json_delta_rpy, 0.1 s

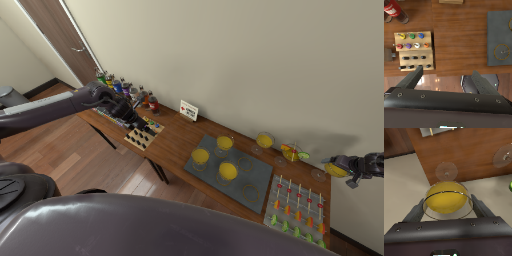R 528 -620 143, 35 -14 -93, 39 92 0, 94. L 474 341 243, 27 -13 -96, -43 -90 0, 110. Base. Camera 128 15 819, 56 14 -81, 23 -97 0

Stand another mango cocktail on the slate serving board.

{"right": {"position": {"x": -7.3, "y": 16.0, "z": 5.1}, "rotation": {"roll": -0.1, "pitch": 0.3, "yaw": 0.8}, "grip": 0.80}, "left": {"position": {"x": -0.5, "y": 0.1, "z": 0.2}}}
